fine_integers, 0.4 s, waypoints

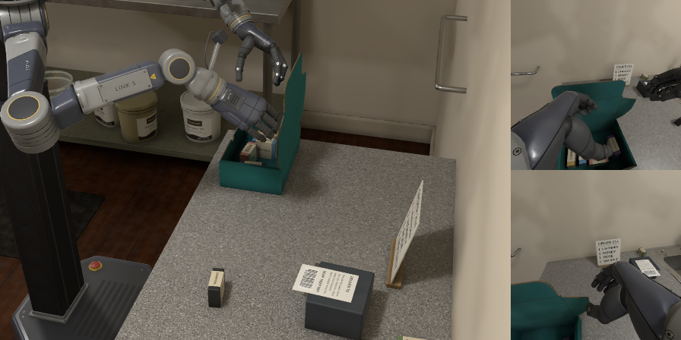R 619 -193 251, 26 59 -77, 91 -41 0, 30, tips 15 24 124, 21 70 125, 4 69 125, -13 70 121, -28 72 109. L 556 0 249, 4 -63 -77, -100 -7 0, 73, tips 15 -2 124, 21 -90 125, 4 -91 125, -12 -91 122, -27 -92 108. Base. Camera 918 -1479 1031, -20 80 -57, 97 24 0
61925,-19292,25082,-22254,-14322,-8046,3043,1476,2403,12440,2077,6953,12526,365,6939,12533,-1287,7018,12138,-2751,7238,10945,55582,-32,24874,18887,-17702,6788,7344,1504,-220,12446,2115,-9048,12550,427,-9080,12545,-1246,-9115,12162,-2738,-9163,10834,0,0,0

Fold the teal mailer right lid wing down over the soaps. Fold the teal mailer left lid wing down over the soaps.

61795,-19881,25249,-20698,-15926,-7537,3042,1465,2414,12439,2079,6947,12528,362,6925,12530,-1286,7083,12138,-2745,7223,10945,56142,6882,31270,18622,-17818,6655,7372,1514,-216,12445,2111,-9067,12548,431,-9099,12546,-1242,-9187,12160,-2741,-9271,10791,-6,3,-3
